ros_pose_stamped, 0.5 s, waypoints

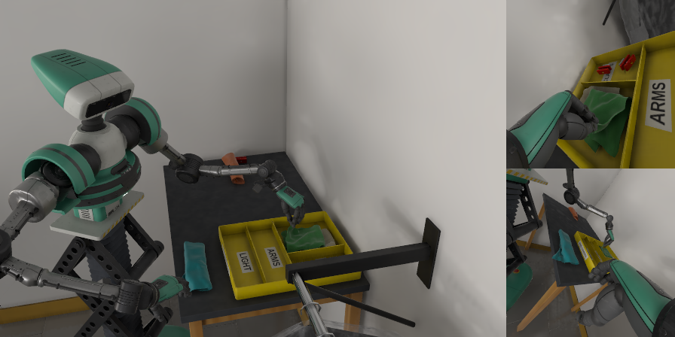R 381 -295 145, 3 26 -96, 14 95 26, 68, tips 15 5 125, 21 88 125, 4 89 126, -13 89 122, -27 89 109. L 583 280 69, 7 -2 -100, -97 24 -8, 0, tips 14 -43 125, 22 -51 126, 4 -47 126, -12 -47 122, -28 -49 110. Base. Camera 923 -1144 1069, -29 84 -47, 95 31 -3
right_pose: {position: {x: 0.3811, y: -0.2947, z: 0.1450}, orientation: {x: 0.071, y: 0.989, z: 0.132, w: 0.008}}
right_gripper: {position: 0.0683}
right_thumb: {thumb_x: 0.0146, thumb_y: 0.0050, thumb_z: 0.1245}
right_index: {index_x: 0.0209, index_y: 0.0879, index_z: 0.1255}
right_middle: {middle_x: 0.0042, middle_y: 0.0887, middle_z: 0.1259}
right_ring: {ring_x: -0.0126, ring_y: 0.0889, ring_z: 0.1216}
right_little: {little_x: -0.0273, little_y: 0.0889, little_z: 0.1093}
left_pose: {position: {x: 0.5829, y: 0.2800, z: 0.0692}, orientation: {x: -0.614, y: 0.789, z: -0.031, w: 0.023}}
left_gripper: {position: 0.0000}
left_thumb: {thumb_x: 0.0145, thumb_y: -0.0425, thumb_z: 0.1248}
left_index: {index_x: 0.0218, index_y: -0.0505, index_z: 0.1258}
left_middle: {middle_x: 0.0038, middle_y: -0.0467, middle_z: 0.1257}
left_ring: {ring_x: -0.0123, ring_y: -0.0472, ring_z: 0.1218}
left_little: {little_x: -0.0277, little_y: -0.0487, little_z: 0.1096}
base: {forward: 0.0000, left: 0.0000, turn_left: 0.000}

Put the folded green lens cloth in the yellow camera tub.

right_pose: {position: {x: 0.3811, y: -0.2948, z: 0.1450}, orientation: {x: 0.071, y: 0.989, z: 0.132, w: 0.008}}
right_gripper: {position: 0.0684}
right_thumb: {thumb_x: 0.0147, thumb_y: 0.0049, thumb_z: 0.1245}
right_index: {index_x: 0.0209, index_y: 0.0881, index_z: 0.1255}
right_middle: {middle_x: 0.0042, middle_y: 0.0889, middle_z: 0.1259}
right_ring: {ring_x: -0.0126, ring_y: 0.0882, ring_z: 0.1216}
right_little: {little_x: -0.0276, little_y: 0.0907, little_z: 0.1092}
left_pose: {position: {x: 0.5568, y: 0.2883, z: 0.0459}, orientation: {x: -0.609, y: 0.783, z: -0.099, w: 0.076}}
left_gripper: {position: 0.0005}
left_thumb: {thumb_x: 0.0164, thumb_y: -0.0581, thumb_z: 0.1191}
left_index: {index_x: 0.0204, index_y: -0.0419, index_z: 0.1228}
left_middle: {middle_x: 0.0047, middle_y: -0.0432, middle_z: 0.1239}
left_ring: {ring_x: -0.0123, ring_y: -0.0471, ring_z: 0.1218}
left_little: {little_x: -0.0277, little_y: -0.0495, little_z: 0.1096}
base: {forward: 0.0000, left: 0.0001, turn_left: 0.000}
